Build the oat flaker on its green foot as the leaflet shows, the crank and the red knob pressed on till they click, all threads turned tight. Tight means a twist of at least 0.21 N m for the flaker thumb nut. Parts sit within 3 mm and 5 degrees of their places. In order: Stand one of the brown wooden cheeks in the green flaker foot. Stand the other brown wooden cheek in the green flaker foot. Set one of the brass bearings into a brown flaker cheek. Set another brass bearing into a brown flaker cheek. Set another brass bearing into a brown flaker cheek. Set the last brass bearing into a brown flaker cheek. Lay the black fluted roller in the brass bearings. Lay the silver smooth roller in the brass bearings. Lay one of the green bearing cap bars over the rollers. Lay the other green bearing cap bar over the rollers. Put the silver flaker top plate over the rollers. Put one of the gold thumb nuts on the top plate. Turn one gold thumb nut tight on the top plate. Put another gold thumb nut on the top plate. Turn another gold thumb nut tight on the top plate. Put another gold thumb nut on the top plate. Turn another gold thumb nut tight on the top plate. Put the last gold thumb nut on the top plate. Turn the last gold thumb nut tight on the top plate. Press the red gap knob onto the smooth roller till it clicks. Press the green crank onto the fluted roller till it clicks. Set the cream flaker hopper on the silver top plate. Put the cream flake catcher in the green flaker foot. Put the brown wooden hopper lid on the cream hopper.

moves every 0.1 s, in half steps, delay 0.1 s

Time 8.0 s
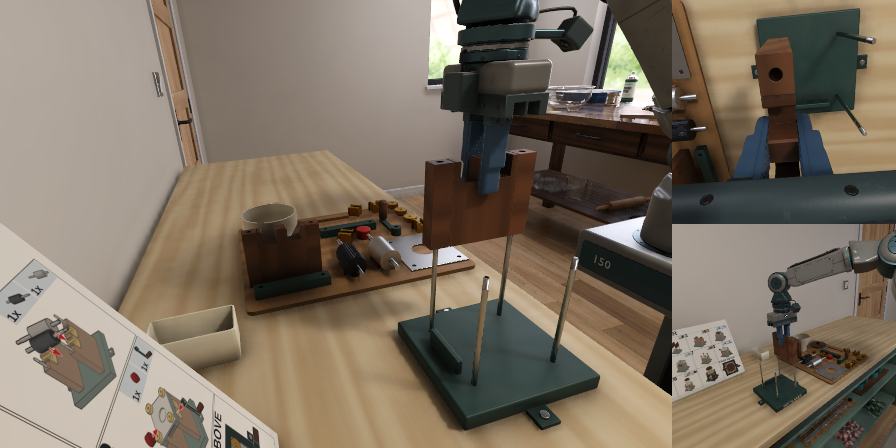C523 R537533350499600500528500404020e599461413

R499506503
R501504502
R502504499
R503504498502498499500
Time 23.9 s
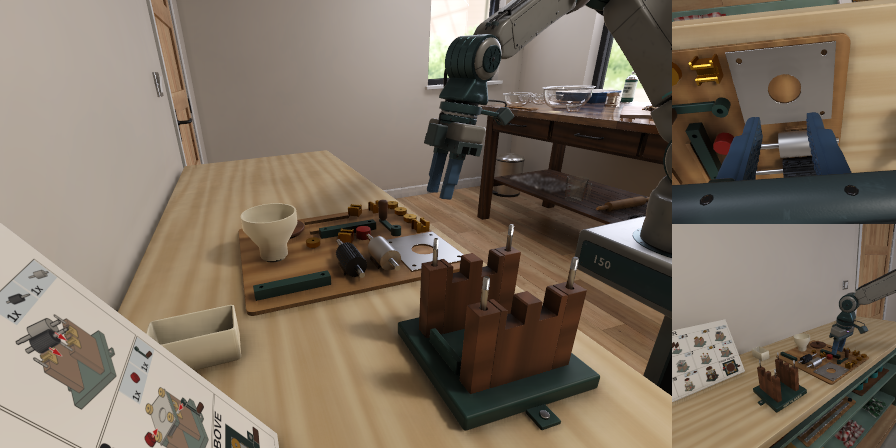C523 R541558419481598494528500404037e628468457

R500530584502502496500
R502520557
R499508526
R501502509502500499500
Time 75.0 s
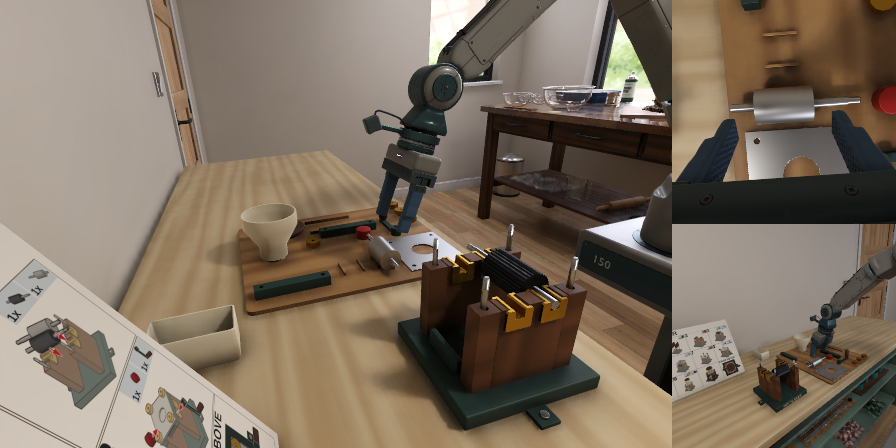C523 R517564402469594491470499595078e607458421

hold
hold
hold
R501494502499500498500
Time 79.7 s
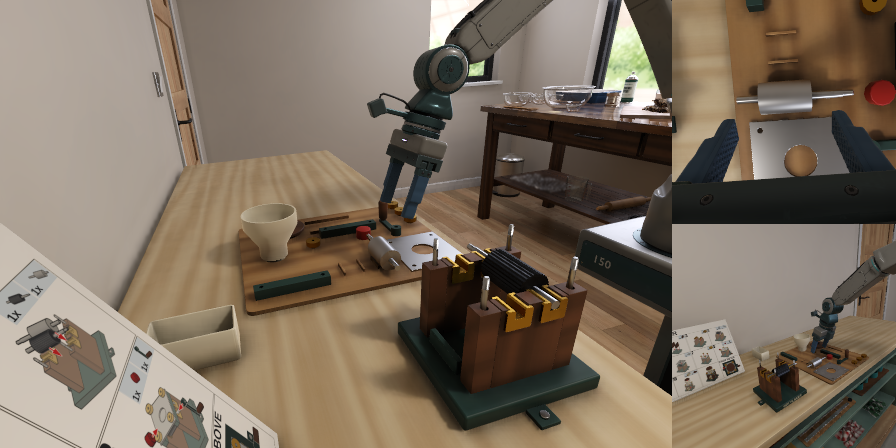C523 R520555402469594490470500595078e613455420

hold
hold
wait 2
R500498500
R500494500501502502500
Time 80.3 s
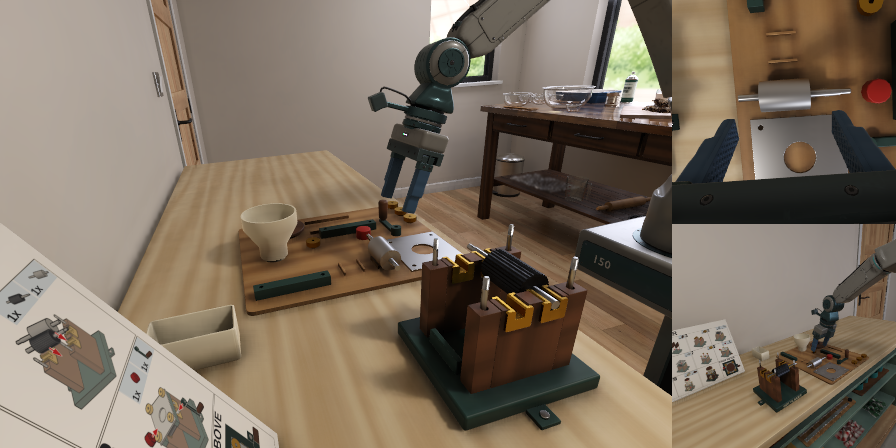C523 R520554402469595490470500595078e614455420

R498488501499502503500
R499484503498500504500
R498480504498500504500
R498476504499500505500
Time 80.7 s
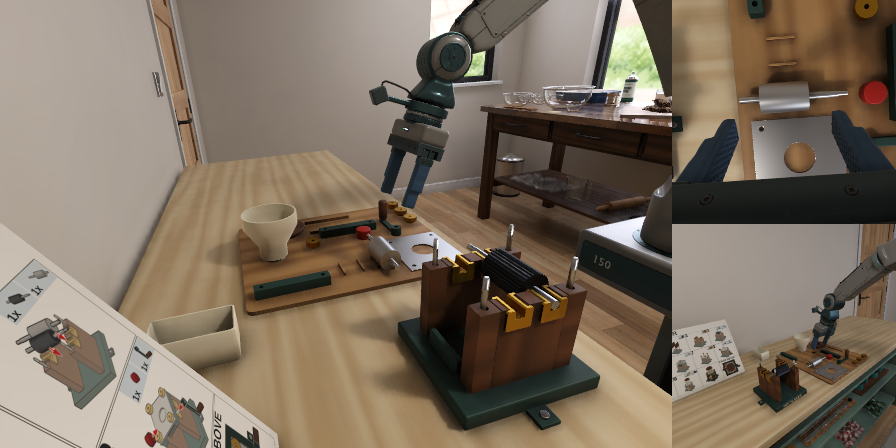C523 R520551403466594490471500596078e616454420

R498470501497502507500e521494504
R499466505498502508500e524492509
R500462507498502508500e526492508
R499460505498500508500e528492504
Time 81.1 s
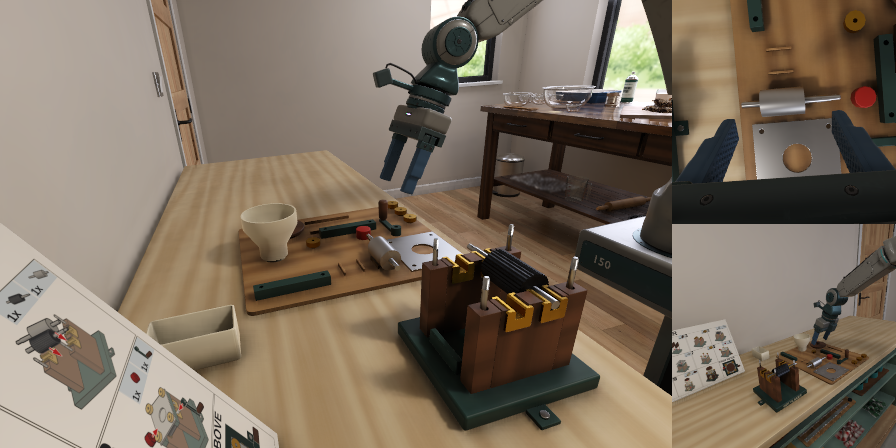C523 R520544404461592489472500596078e621452421

R500456504498500508500e531492500
R500452504499502510500e532490499
R500450504500502512500e536488497
R502450503500500512500e536488494
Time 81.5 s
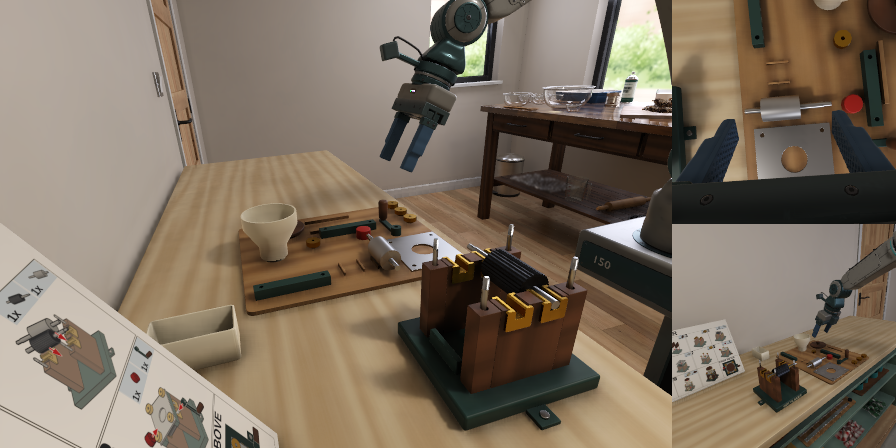C523 R520534404455588489473499596078e628450420

R503450505500500512500e536490490
R505450504502502511500e537490487
R505450501502500511500e535490484
R504452500503500510500e533490480
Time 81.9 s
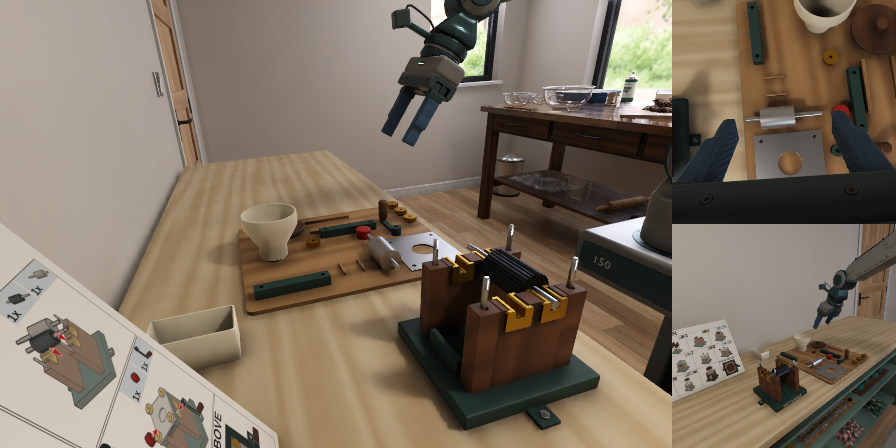C523 R521524405448585489473496596078e635448417

R506456499505500509500e530490477
R506460494505500509500e528490474
R506464494507500508500e524492469
R503472493509500506500e520494467
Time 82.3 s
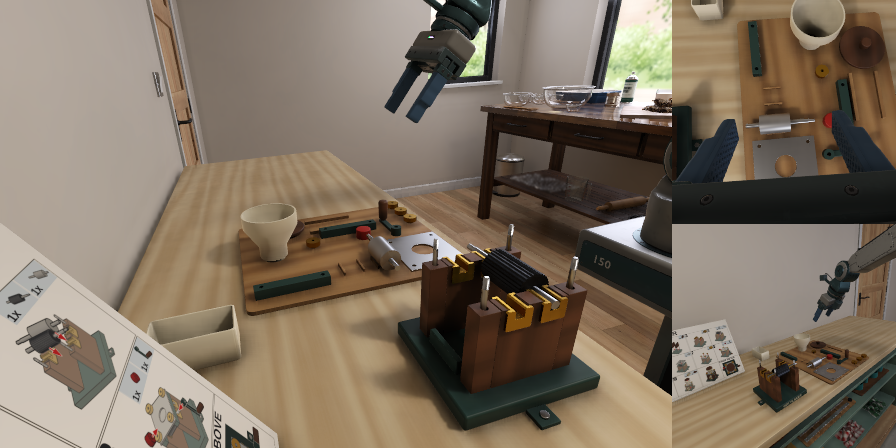C523 R522515404443582493474490596078e641446412

R502478492508500505500e516494465
R501484490508500505500e511496463
R501492490508500502500e505496462
R500502488509500499500e498498462
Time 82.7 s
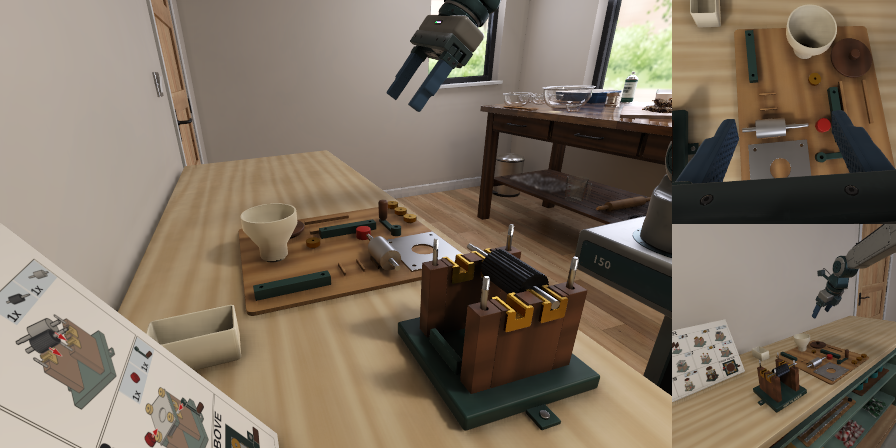C523 R522512402440580498474484595078e643445404

R498508489508500498500
R497516490508500498500
R495522491507498496500e482502466
R493528492506498494500e477504470
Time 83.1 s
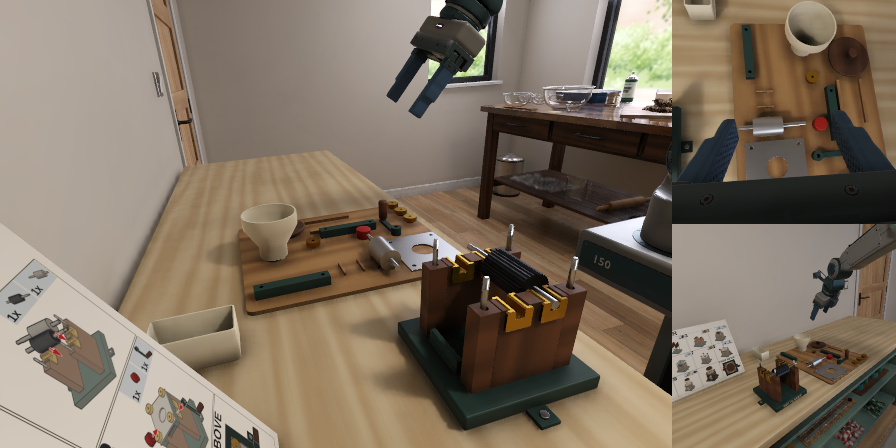C523 R522515400442581502473479594078e641445397

R491536496505500492500e470506474
R491542496504500491500e468506477
R492544498503500489500e466506483
R493548500501500490500e465508488
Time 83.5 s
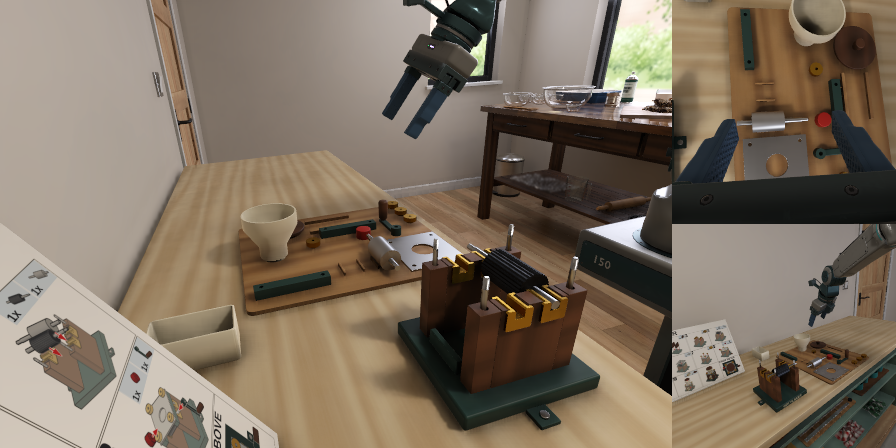C523 R520524399448585504471478593078e634446392

R494550501500500488500e464508491
R497552502498500489500e463508497
R497552502497500490500e463508501
R498550504497500490500e464510506
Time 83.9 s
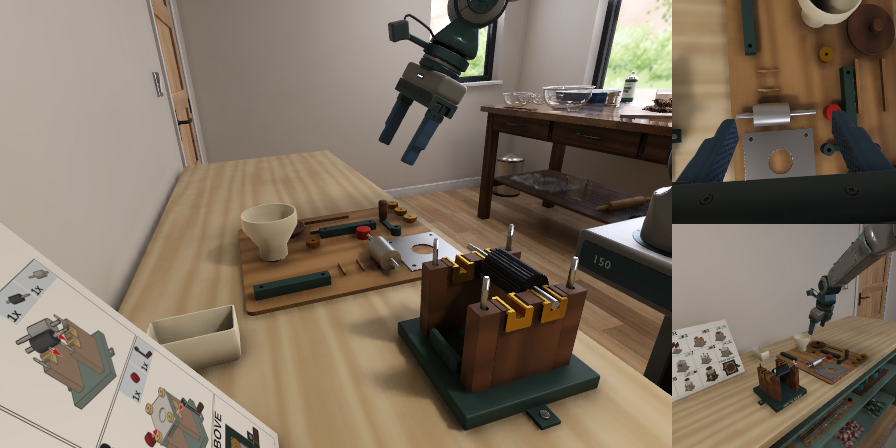C523 R519535399454589503470481593078e627448391

R498548504496502489500e466510509
R498548504494502490500e468510512
R500544504493502492500e469510514
R500540504493500492500e473508517
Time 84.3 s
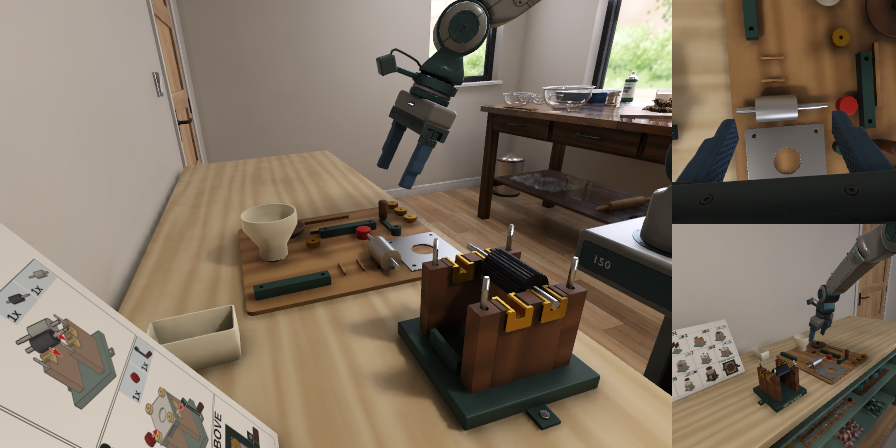C523 R518545400461592500470487594078e620450393

R502536503493500492500e474508518
R502536503493502492500e475510517
R502532503494502494500e480508517
R501526502492500495500e483508518
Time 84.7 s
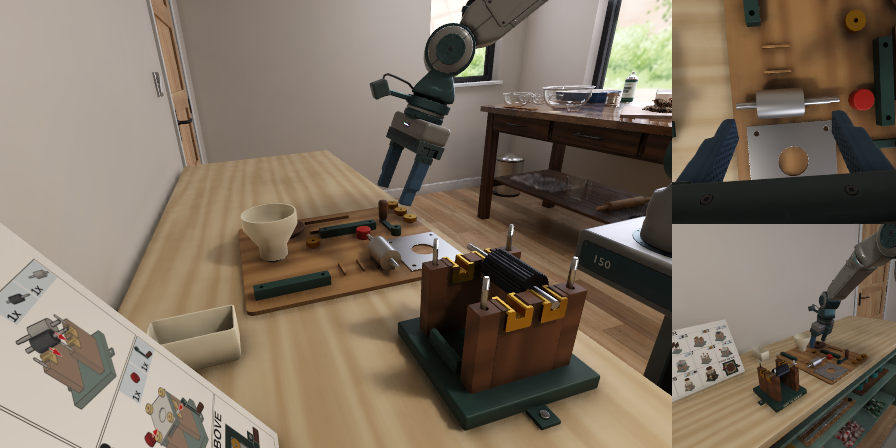C523 R519553401466594496470493595078e615452397

R501522502492500495500e484506517
R501520502495500496500e486506515
R501516502496502498500e489504513
R503514501496502498500e491504512
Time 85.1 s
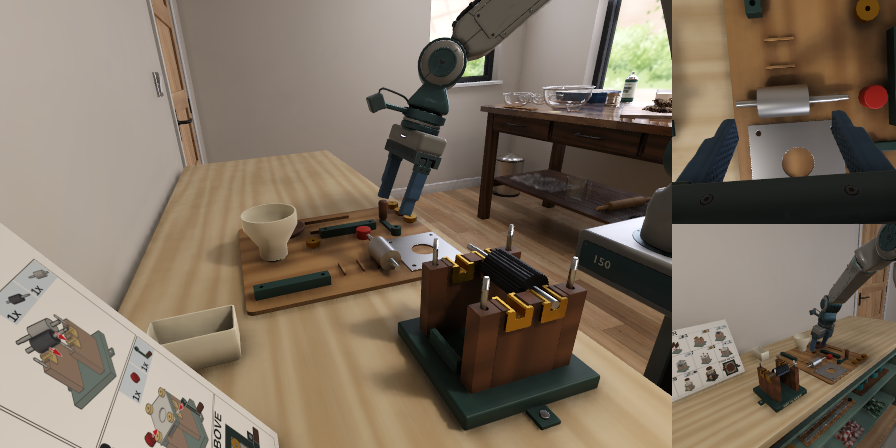C523 R519557401469595492470498596078e612453400

R503510501496500498500
R500506500
R500502500497500499500
hold
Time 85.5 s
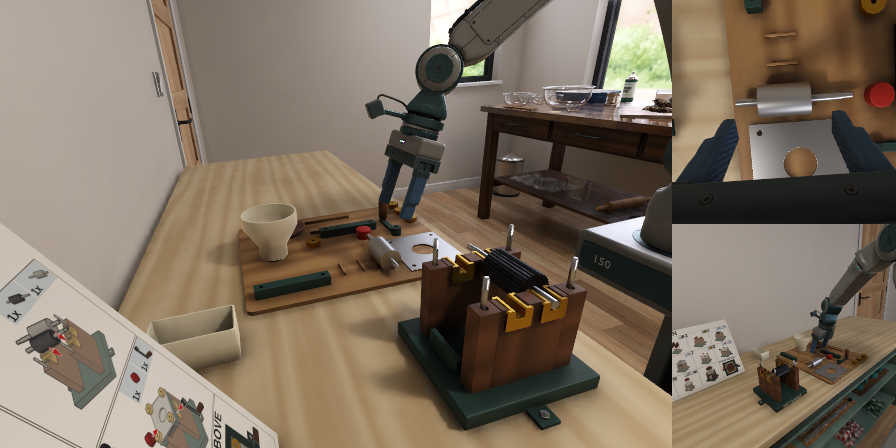C523 R519558401470595490471500596078e611453401

hold
R500500500
hold
R500502500
R497514499
R492530498
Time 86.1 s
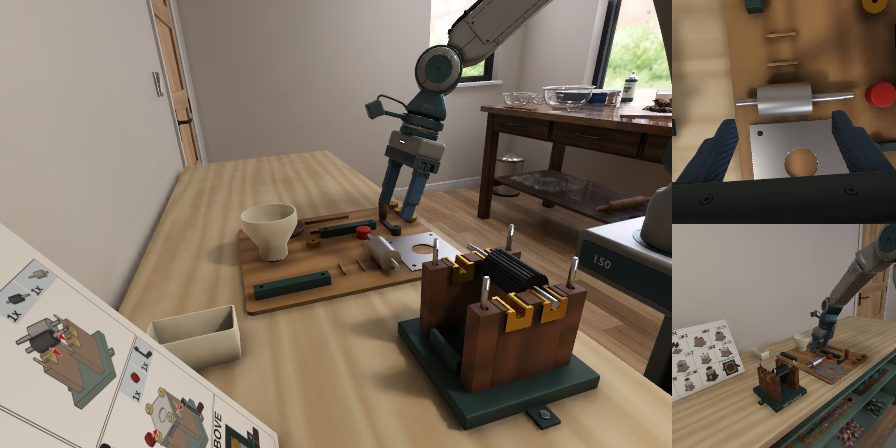C523 R519559401470595490471501596078e610454402

R488548496
R486560497
R486558497503500501500
R486546497
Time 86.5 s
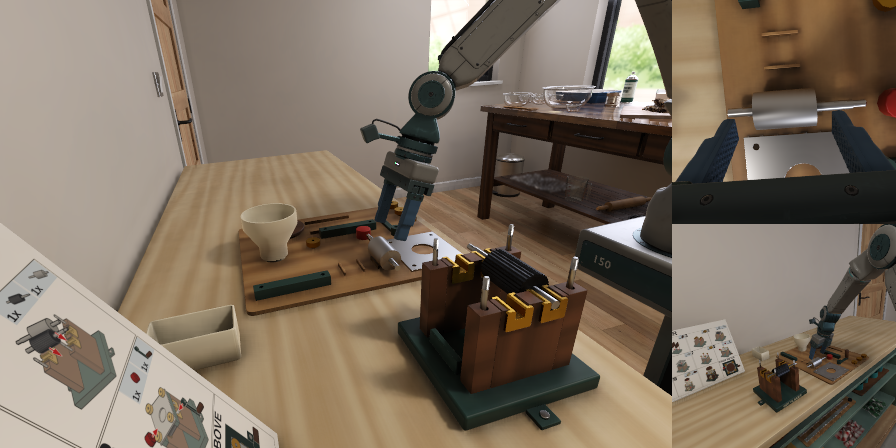C523 R516571401470595491471500596078e602458402

R488534496
R492524498
R496514500
hold
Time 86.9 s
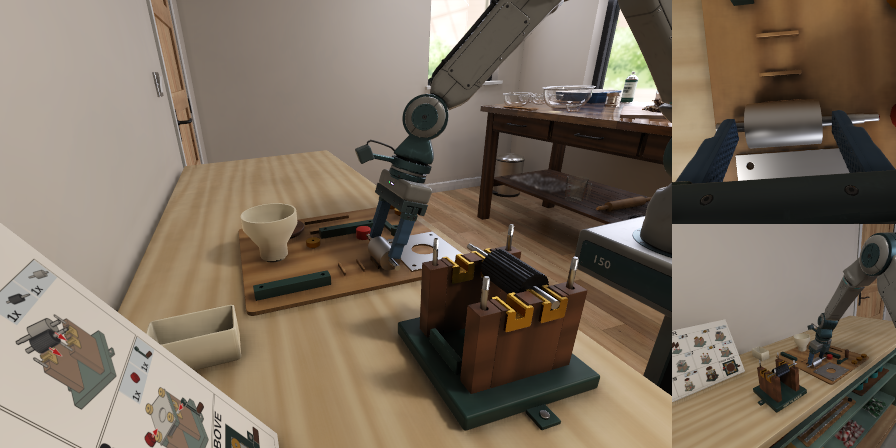C523 R514576400470595491471499596078e598461402

hold
hold
R500500500500500500473
hold
hold
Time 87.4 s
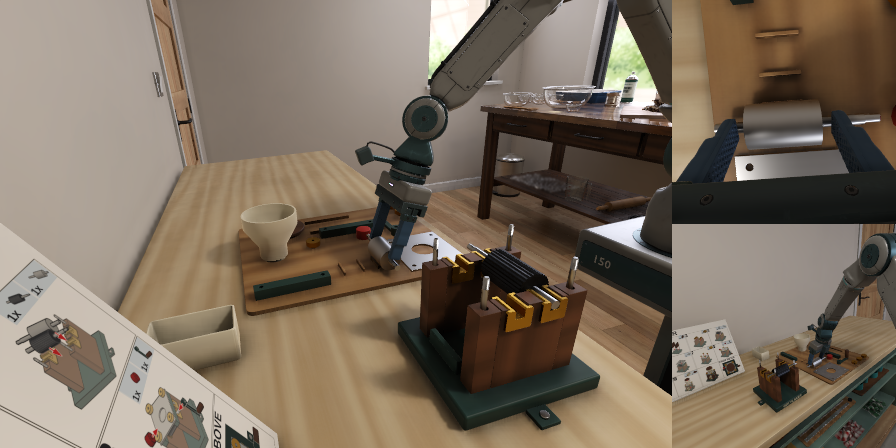C523 R515576400470595491471499596061e598461402

hold
R501490497
R501468495500496500500
R504446484504488500500
R511434468509476499500
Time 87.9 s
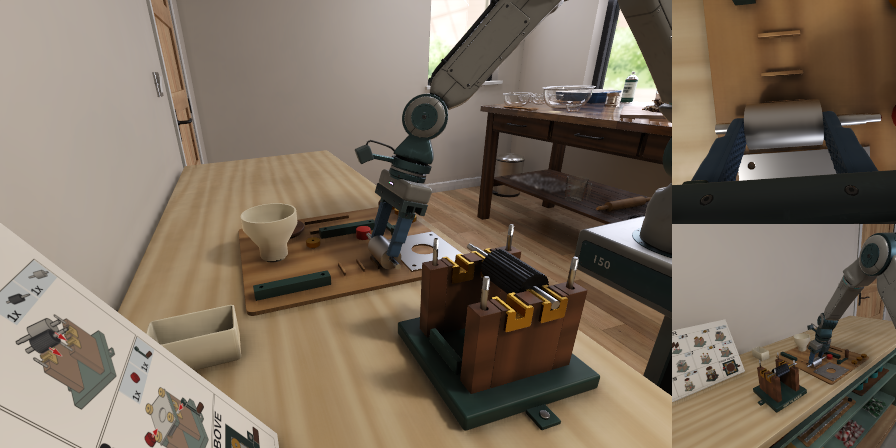C523 R515573400470595491469499595062e601459400

R514436450514460496500
R518436440519440493500e528484488
R520436441523428491500e524488493
R518436449522424489500
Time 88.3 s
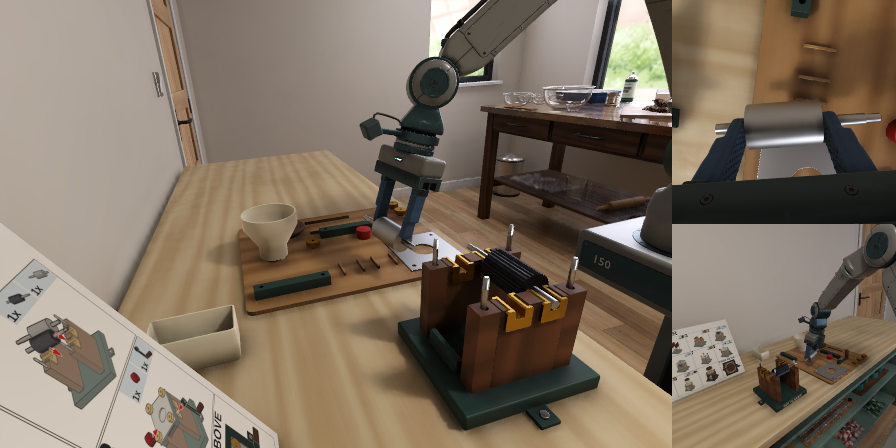C523 R518560389477597493438491578062e607455397

R518440452519424489500
R515442456516422488500
R515442456514422489500
R516442457512422488500
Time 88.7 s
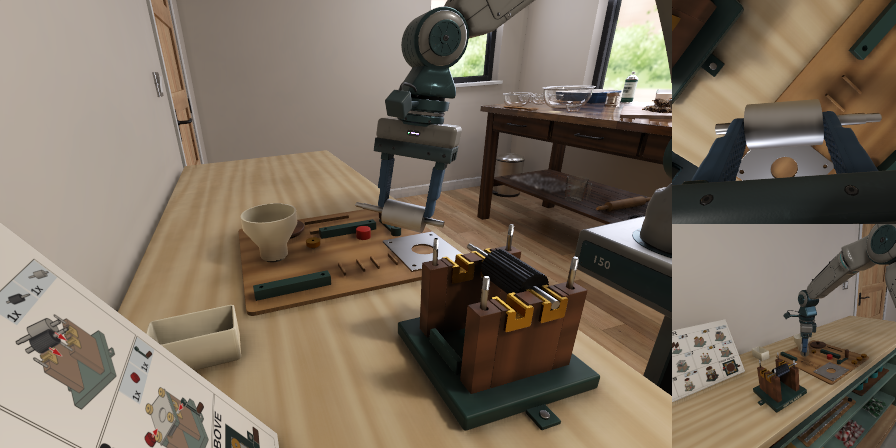C523 R522548379489599497406491531062e609454396

R515442456509422488500
R516442457508422486500
R515442456505422485500
R517442455504422484500
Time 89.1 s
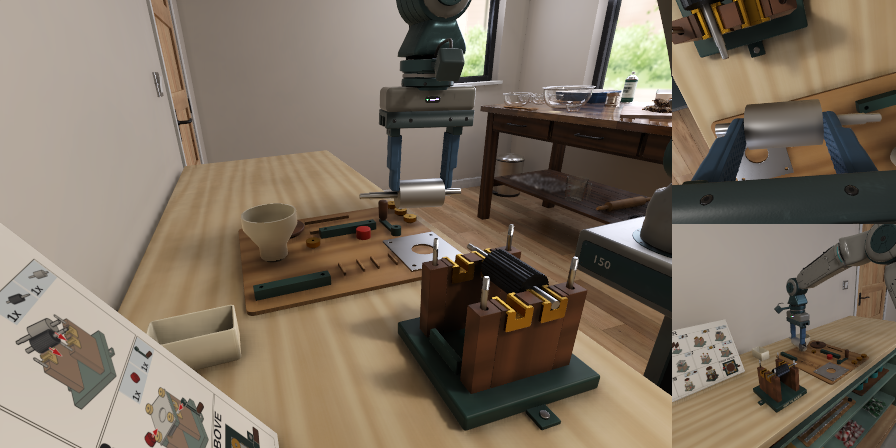C523 R525536370500600500403500475062e607455394

R517442455501422483500
R515442456499422482500
R516440457497422483500e473516498
R516442457494424483500
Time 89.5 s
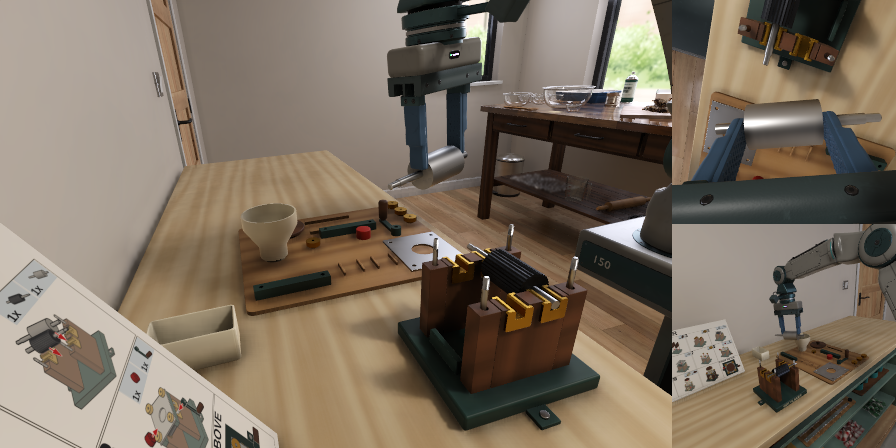C523 R529525360512599503433511426062e602458393

R516448457491424482500
R516462453490424480500
R517494450489426481500
R517542447486430480500
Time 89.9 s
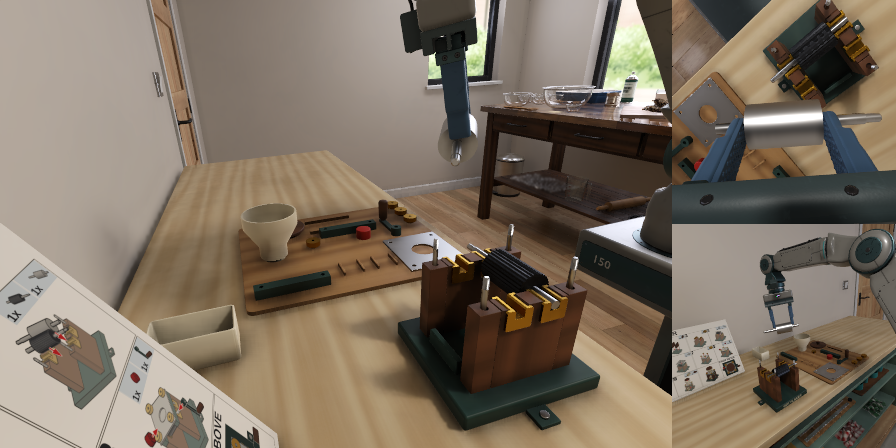C523 R532516351523597507484511402062e595463390

R518584449487442482500
R513608455490458487500
R510602466493472492500
R508576479497484495500
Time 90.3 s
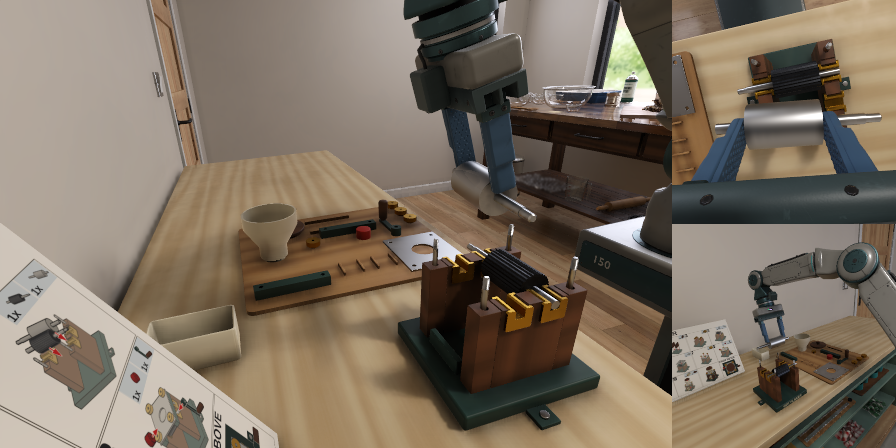C523 R535534341531595509523502403062e589469387

R506544487498492497500
R501516495
hold
hold
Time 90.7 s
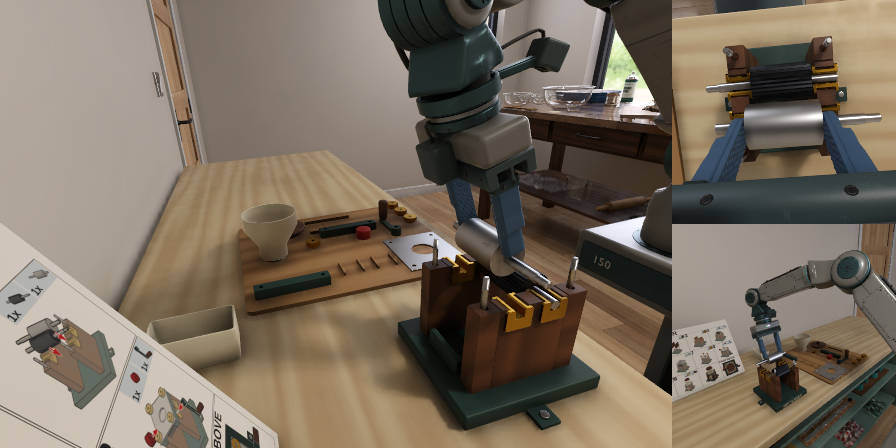C523 R536543338532594510528500404062e587471386

hold
hold
R501496502
hold
R503494501
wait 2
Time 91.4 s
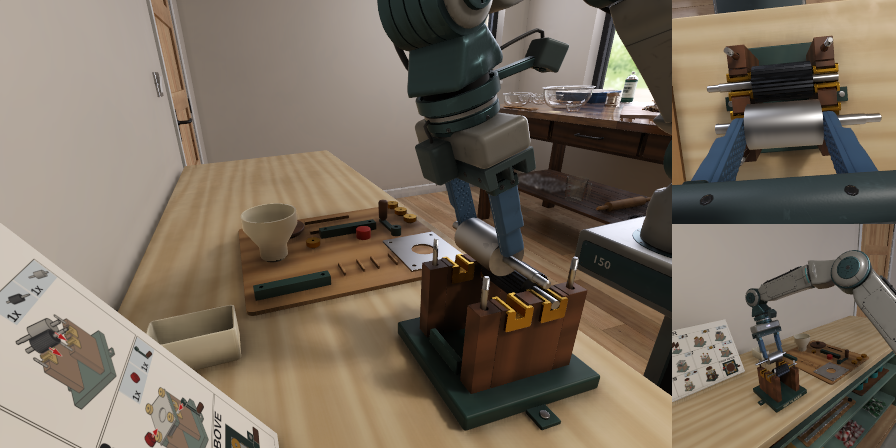C523 R536543338532594510528500404062e587470386

hold
R497514499
R497530499e489510504
R497536499500498500500e487512506
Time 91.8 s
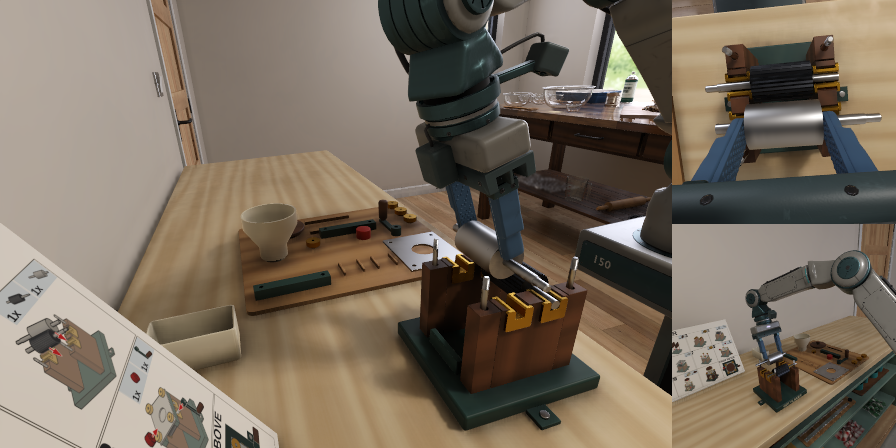C523 R536547338532594510528500404062e586472386

R498530501
R500522500
R500516500
R500516500
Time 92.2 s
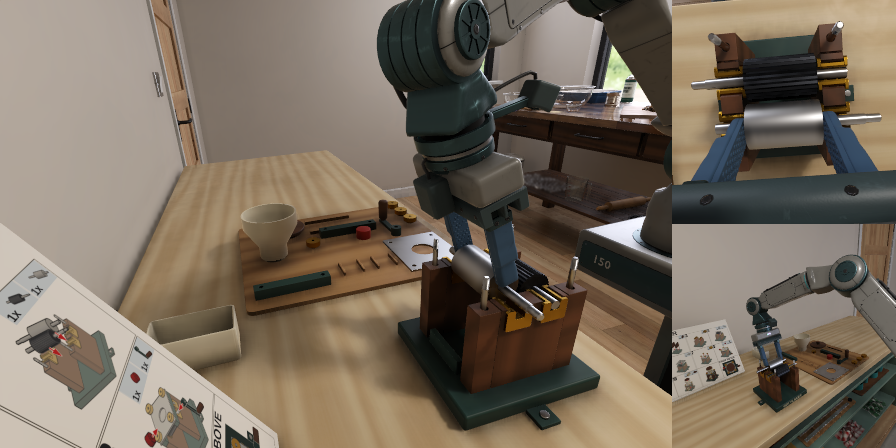C523 R536553338532594510529500404062e584473387

R501516502
R501508502
hold
R500498500
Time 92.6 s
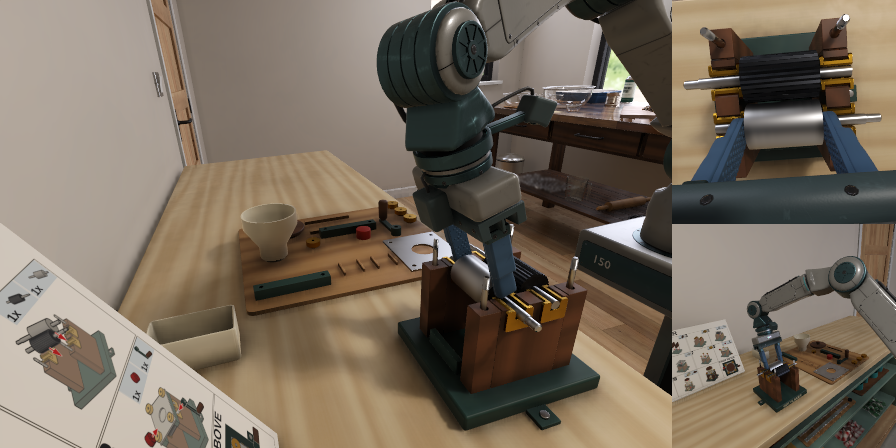C523 R536555338532594509529500404062e584474387

hold
hold
hold
hold
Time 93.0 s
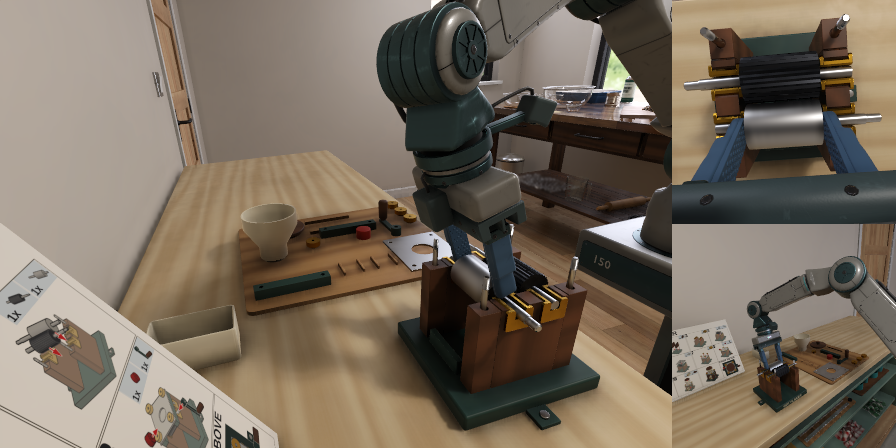C523 R536555338532594509529500404062e584474387

R500502500501500502514
hold
hold
R500486500
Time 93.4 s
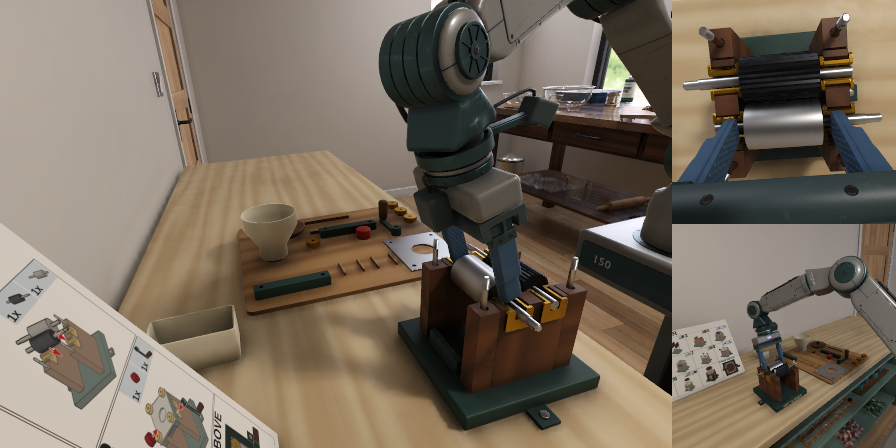C523 R536555338531595510529500404076e584474387

R501466502
R492448510499500503500
R480442521498500504500
R453450547496500509500
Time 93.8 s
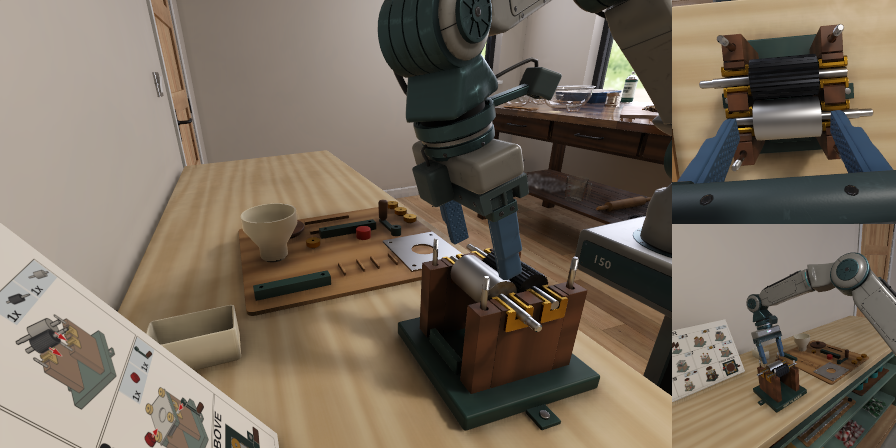C523 R534546340530595509529500404076e586471387

R430466573494500518500
R414490589492500526500
R408512591491500531500
R410530587490498534500e503498555
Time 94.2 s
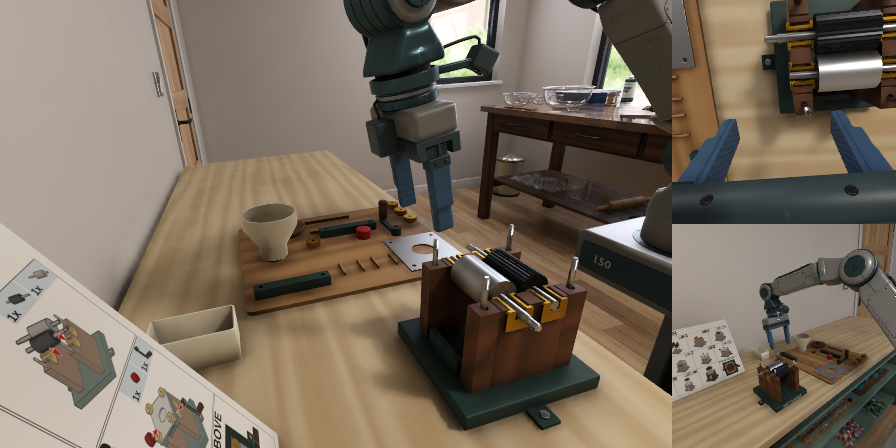C523 R517543357514599503529499404076e587470396

R412544583489498537500
R414554582489498539500
R413556581489500539500
R421560574489500537500
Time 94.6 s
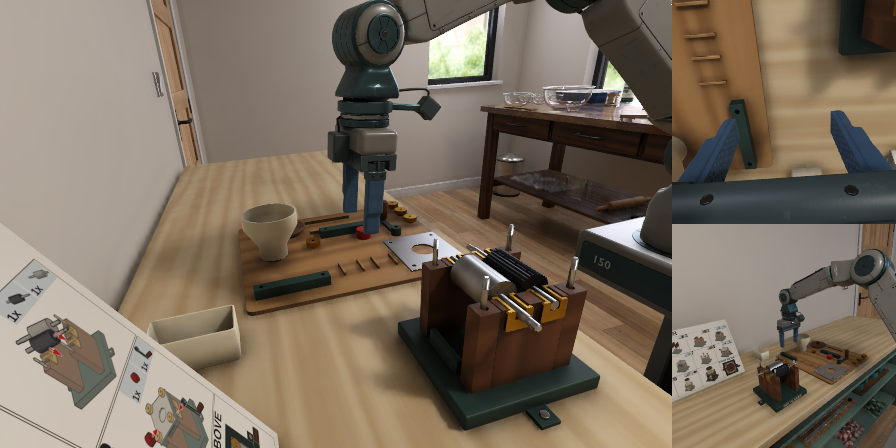C523 R499553374487599495530500405076e587470407

R430566566490498534500
R454562544494498525500
R477552521
R493534504499500505500
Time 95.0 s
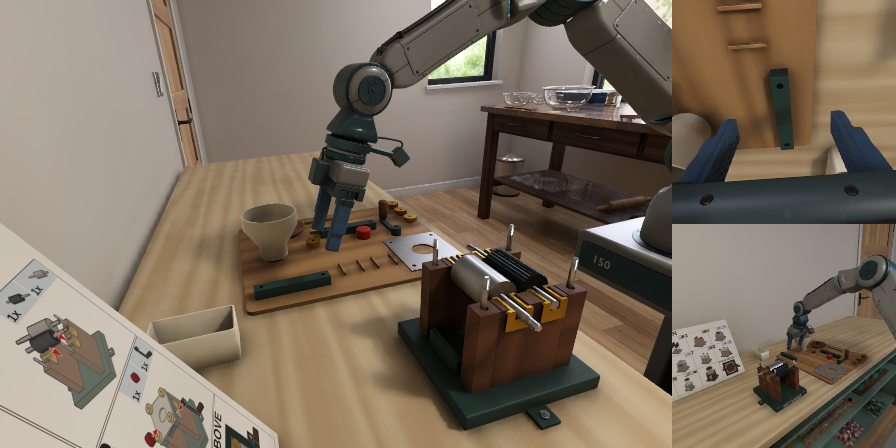C523 R488566384470595491531500405076e584474413

hold
hold
hold
hold
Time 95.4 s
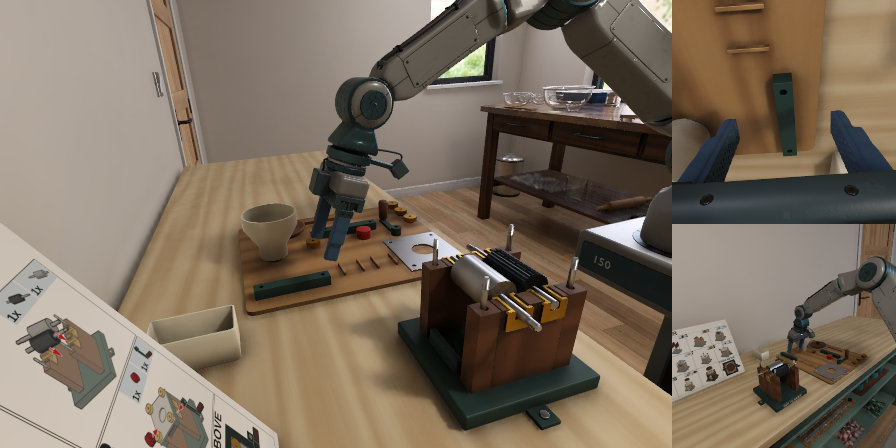C523 R488568384469595490531500405076e584475413

hold
hold
R499500498
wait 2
R485510495499500498460
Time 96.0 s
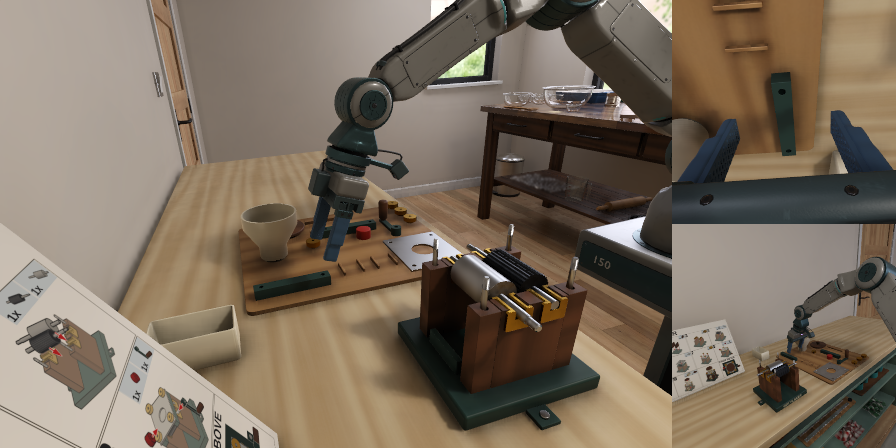C523 R488568384469595490531500405076e583475413

R468518489
R451532485
R443536483
R451542485
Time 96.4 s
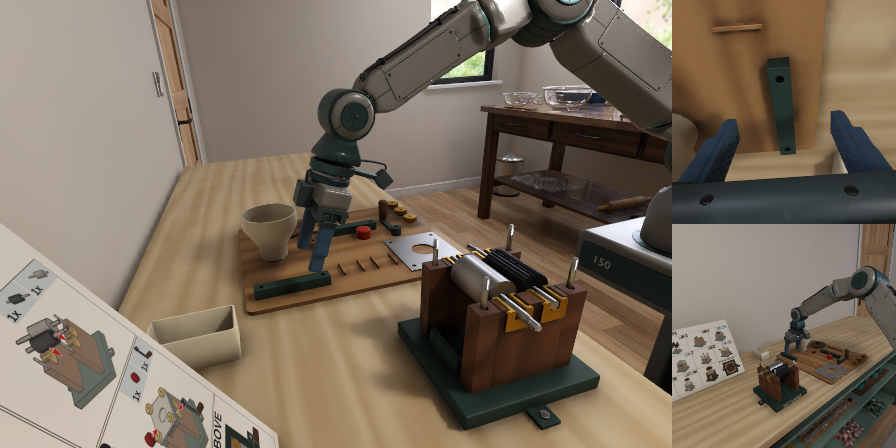C523 R479573381470595490531500405076e575484411

R466542490
R482534494
R491524496
R495514499
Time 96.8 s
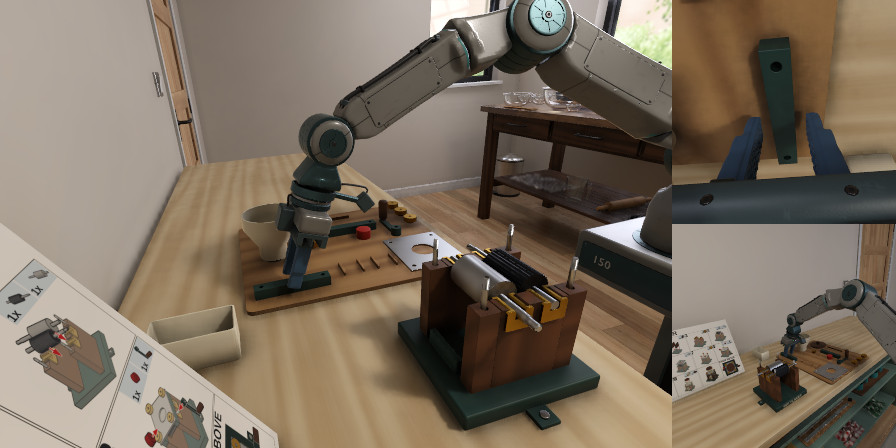C523 R474581379470595490531500405036e570491409

hold
hold
hold
R500500500500500500474
hold
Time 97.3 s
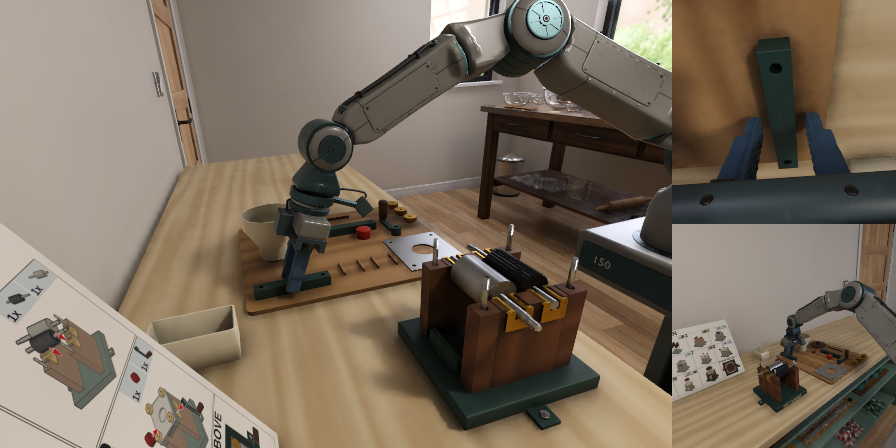C523 R474581379470595490531500405036e570491409

hold
hold
R503488501e503494505
R506468499e510484505
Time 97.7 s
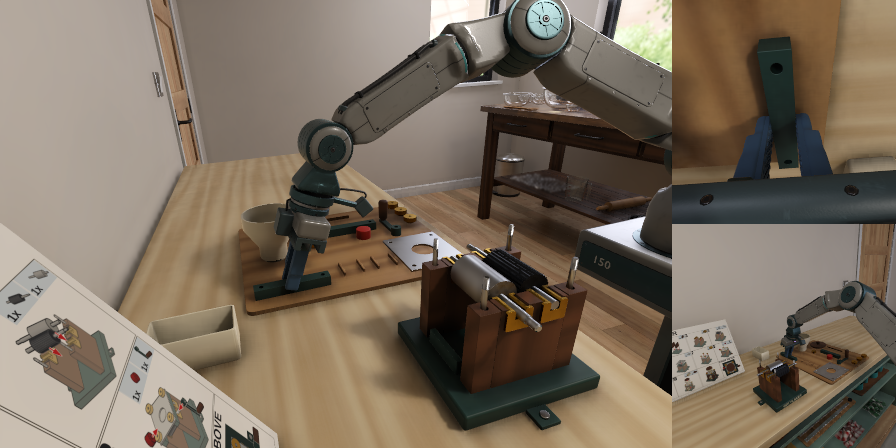C523 R474581379470595490531500405019e570491409

R524444490e527458502
R558426477500502500500e549428496
R585418467
R598418462
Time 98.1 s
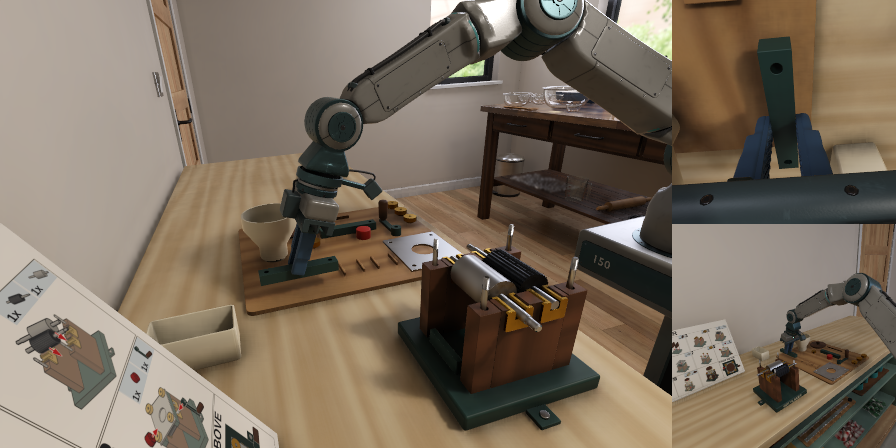C523 R482569376470595490530500405019e580477409

R602422460
R602422460
R603420461502502499500
R603420461
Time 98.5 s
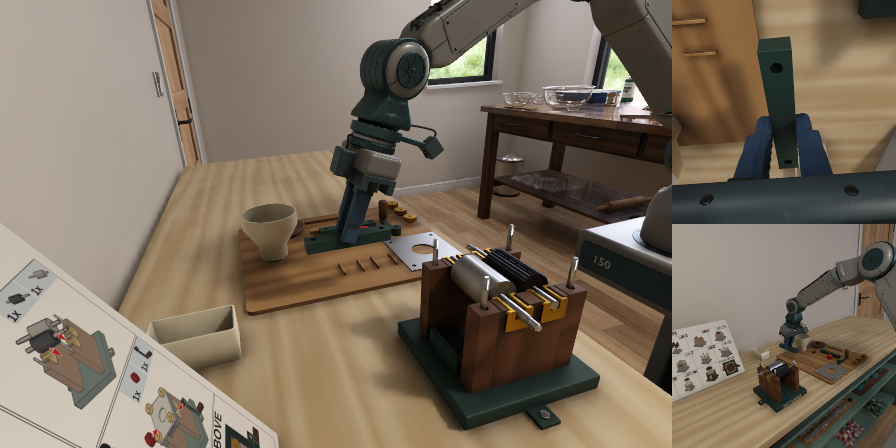C523 R503552368469595490530500404019e599460405

R605426457
R610434457
R613454455499500498500
R613482455499502498500
